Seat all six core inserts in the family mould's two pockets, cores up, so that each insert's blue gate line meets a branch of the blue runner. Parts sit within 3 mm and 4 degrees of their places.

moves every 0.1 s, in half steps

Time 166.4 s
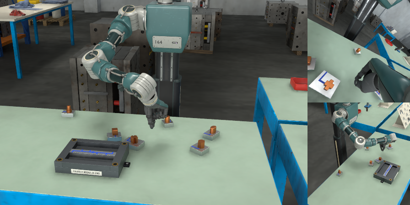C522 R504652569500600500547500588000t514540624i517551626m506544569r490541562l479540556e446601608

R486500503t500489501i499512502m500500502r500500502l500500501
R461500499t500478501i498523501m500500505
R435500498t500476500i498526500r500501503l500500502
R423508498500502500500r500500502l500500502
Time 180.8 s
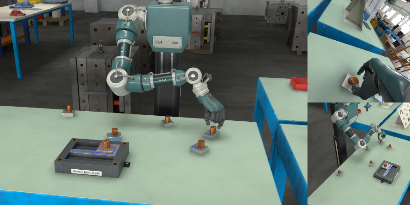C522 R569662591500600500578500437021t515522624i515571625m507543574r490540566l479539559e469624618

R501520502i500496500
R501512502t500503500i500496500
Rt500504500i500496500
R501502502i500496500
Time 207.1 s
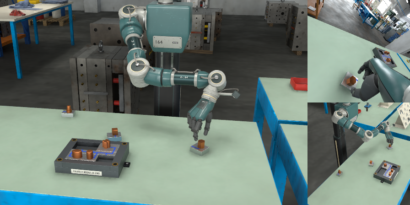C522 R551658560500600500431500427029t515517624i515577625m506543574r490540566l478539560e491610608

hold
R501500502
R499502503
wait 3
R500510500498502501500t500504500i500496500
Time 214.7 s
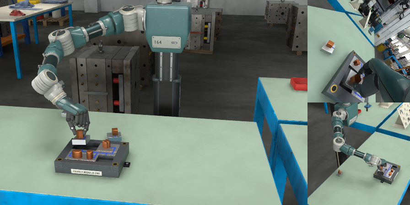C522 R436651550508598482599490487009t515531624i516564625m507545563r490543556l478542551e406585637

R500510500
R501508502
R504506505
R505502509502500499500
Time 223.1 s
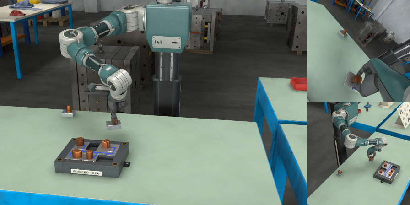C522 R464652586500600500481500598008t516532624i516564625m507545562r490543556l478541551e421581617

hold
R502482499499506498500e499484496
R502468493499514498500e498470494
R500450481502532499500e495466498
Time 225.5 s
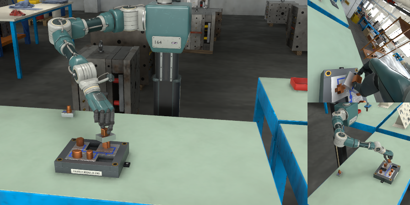C522 R462643540500599484562488423008t516532624i516564625m507545562r490543556l478541551e406572632

R507494472494552502500e511544494
R505496466494560502500e523556481
R504496458493572505500e535550466
R505494456493576505500
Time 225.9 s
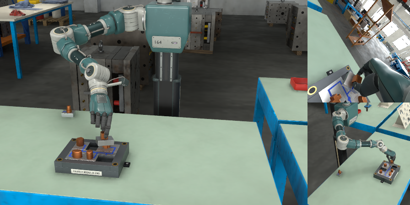C522 R462643533493598484525486404008t516532624i516564625m507545562r490543556l478541551e410582629

R506496457493568505500
R505514473495548504500
R503530486497528503500
R501532497497512503500
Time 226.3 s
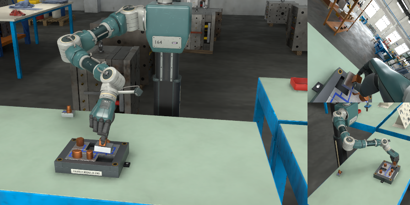C522 R462646526486598485490484402008t516532624i516564625m507545562r490543556l478541551e419588621

R503520501499504503500
R503508503
hold
hold
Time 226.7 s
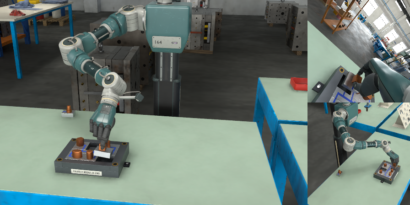C522 R462650526485598485488483402008t516532624i516564625m507545562r490543556l478541551e420590621

hold
R503506503495500498500
R504516505494500494500
R505518507494500494500
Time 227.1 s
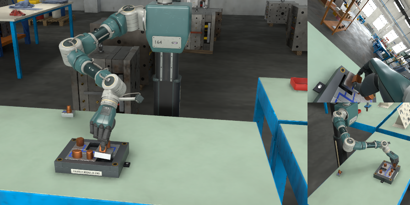C522 R462652526487598483488481403008t516532624i516564625m507545562r490543556l478541551e420592622

R503508503
R508504504499500496500
R512498504500500494500
R509496507501500491500
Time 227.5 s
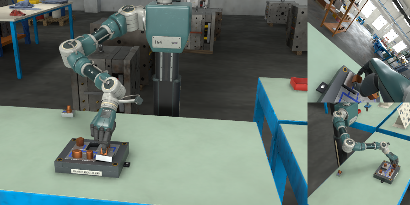C522 R463654526490598481487480403008t515532624i516564625m507545562r490543556l478541551e420594623

R503498508502500489500e491492505
R499502503509500484500
R497504497515500484500
R498506494521500486500
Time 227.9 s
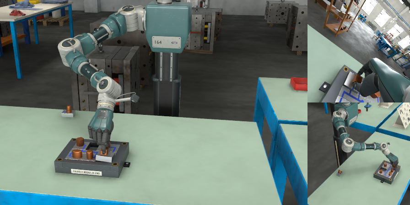C522 R463655526500599487485487402008t515532624i516564625m507545562r490543556l478541551e418592623

R500506494520500491500
R501508496513500495500
R499510498
R500510500
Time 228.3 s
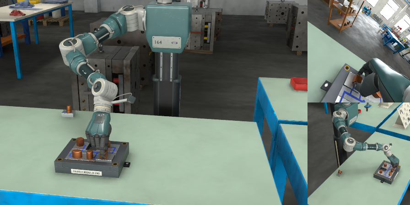C522 R462658525504600497484497401008t515532624i516564625m507545562r490543556l478541551e421591621

R500508500
R503504501
R503502501
hold
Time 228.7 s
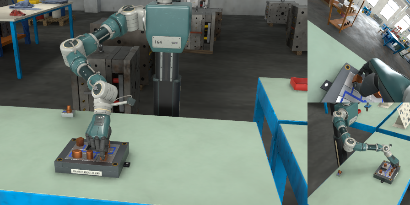C522 R462659525504600496484497401008t515532624i516564625m507545562r490543556l478541551e421592620

hold
R501502502t502521493i503477492
R501500502t500499500i500499500
R501500502i500501500
Rt501499500i501502500
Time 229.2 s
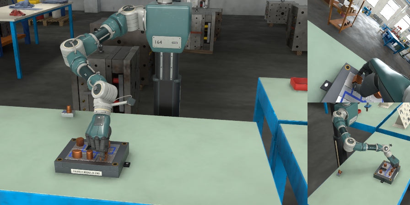C522 R462659525504600496485497401011t515529624i515566626m507545562r490543556l478541551e421592620

Rt500499500
Rt500498500i500502500
Rt500491500i500508500m500499504r500498504l500500502
Rt500486500i500512500m500498507l500499503
R503496501t500489500i500509500m500499509r500498507l500498506
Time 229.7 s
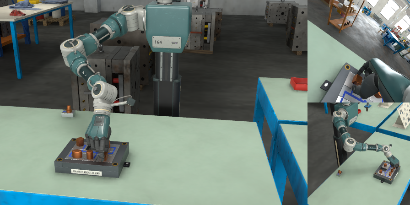C522 R462660525504600497484497401023t515521624i516574626m507544566r490541559l478541553e421592620

R503482503t500495500
R503466503m500500505l500500503
R503452503r500500502l501500502
R501452504r500500502e489472500
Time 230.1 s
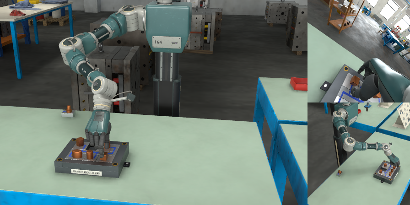C522 R462654525504600496484497401030t515516624i516578626m507543573r490541564l478540558e420590621

R493468517501506502500r500500502e486480507
R481488537501514502500l500500501
R466500570501526502500
R449498595500536500500
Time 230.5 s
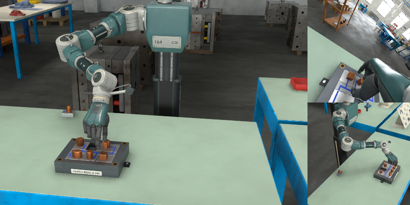C522 R458650532503600496475497403030t515516624i516578626m507543574r490541565l479539559e415588625

R442498610502542499500
R440498617503544501500e450492573
R441500619503546501500e454488574
R442500621503546501500e458488577
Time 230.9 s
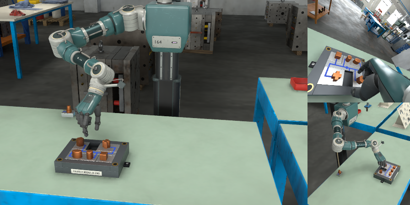C522 R445650556502600496447497415030t515516624i516578626m507543574r490541565l478539559e404587641

R440500622503546501500e463488579
R441500624503544501500e467482580
R441498625504544501500
R442500627504546501500
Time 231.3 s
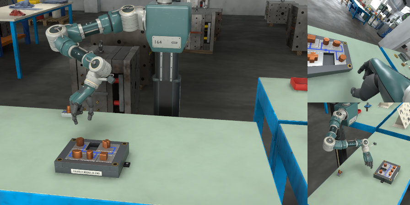C522 R433650580501600497423498436030t515516624i516578626m507543574r490541565l478539559e397583658

R442500627503546501500
R442500627503546501500
R443498629504546501500
R443498631504546501500
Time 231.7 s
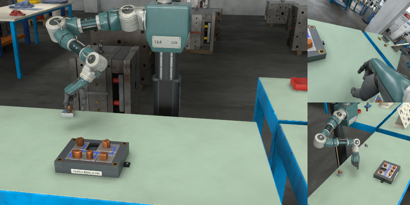C522 R420650606500600498407499464030t515516624i516578626m507543574r490541565l478539559e393576676

R444500633504546499500
R444500633502544499500
R448502625502542499500
R455506612503538501500
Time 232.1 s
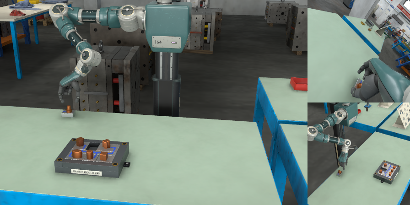C522 R408650633500600499400500494030t515516624i516578626m507543574r490541565l478539559e394563695

R469520579503528501500
R483532547502516499500
R493532517
R499522504
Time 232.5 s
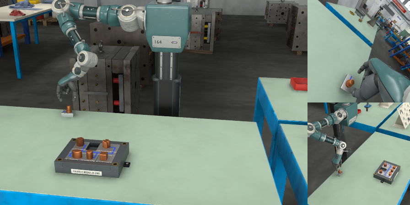C522 R403655644500600500400500508030t515516624i516578626m507543574r490541565l478539559e395558699

hold
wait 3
R502500499
hold
R501498497
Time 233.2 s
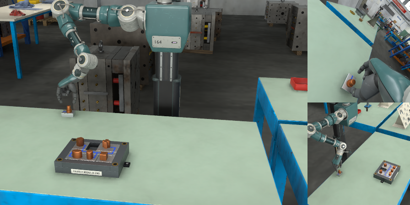C522 R403657644500600500400500508030t515516624i516578626m507543574r490541565l478539559e394559698

R502498499
hold
hold
R503502501t500501500i500499500
R504516501t500505500i500494500
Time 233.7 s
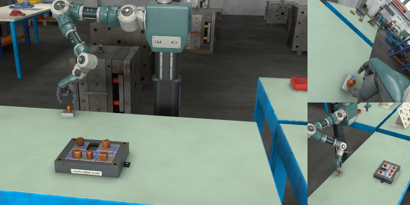C522 R403657644500600500400500508029t515517624i516577626m507543574r490541565l478539559e394559698

R509532501
R509540501t500505500i500494500
R504540501t500504500i500494500
R503532501t500504500i500494500
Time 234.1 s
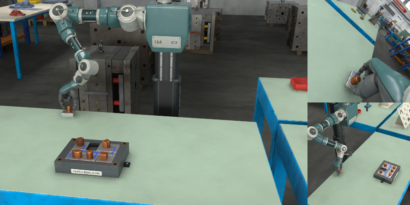C522 R404665644500600500400500508019t515523624i516569626m507543574r490541565l478539559e393564694

R501520502t500504500i500494500
R503508501t500504500i500494500
Rt500505500i500493500
Rt500505500i500499499
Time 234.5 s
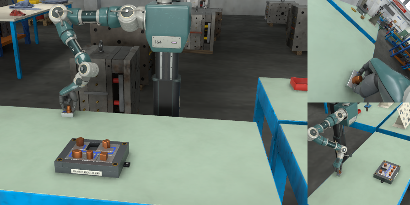C522 R404667644500600500400500508013t515527625i515565627m507543574r490541565l478539559e393566693

Rt500501500i500497499
Rt500508498i501487497m500500499
Rt501516495i503478493m500500497r500500497l501500497
Rt502523492i505473490
Rm500500497r500500497
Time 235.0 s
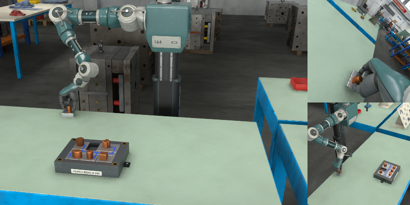C522 R404667644500600500400500508011t516528624i518563626m507543572r490541563l479539557e393566693

Rt501524492m500500497r500500497l501500498
R502488499t504520494i493479492m500500497l500500498
R502476499t509517495i490482493m500500497r500500497l500500498
R503456501t513519494i492479491m500500497r500500497l500500498
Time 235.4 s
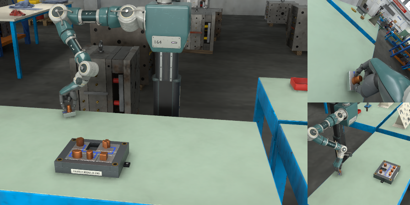C522 R404665644500600500400500508009t511529624i522562627m507543568r490540560l479539555e393565693

R503442501t512522493m500500497l500501498
R503438501t507525492m500500497r500501497l500501498e510470535
R503448501t502525491e512480532
R503468501t500524492m500501498l500501499
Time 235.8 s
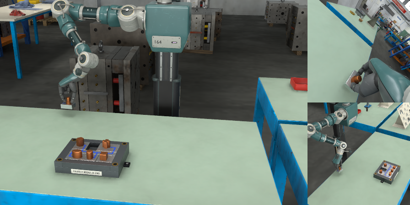C522 R404654644500600500400500508010t521528625i517562626m507543564r490541557l479540552e395559699

hold
Rt499524492i502476490m500501499r499501499l500501499
hold
R504494499
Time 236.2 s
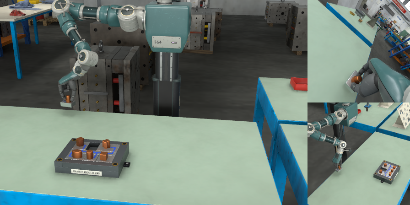C522 R404653644500600500400500508011t520528625i515562626m507544563r490542556l478542551e395559700

R505484490501498502500
R507472472501492502500
R514462433501478504500t498524492m500501500r500501500
R524460396503466503500
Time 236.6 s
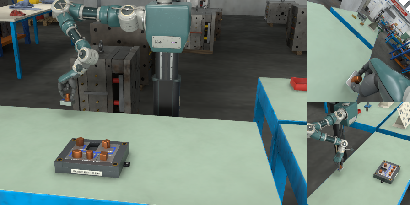C522 R405649638499600501400499501011t520528625i515562626m507545563r490542556l478542551e394560698

R532472365506454504500
R538488352506448506500
R545496354505446507500
R548496361503446508500
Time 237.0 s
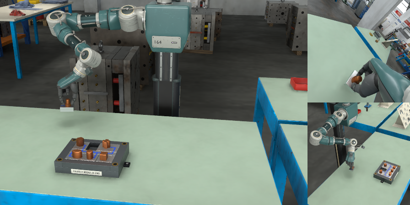C522 R412646609494600504406496467011t519528625i515562626m507545563r490543556l478542551e392573679

R551496371501446508500t498523492e510540411
R553496377499446509500e514530416
R556496384499446509500e518524421
R560498391499444509500
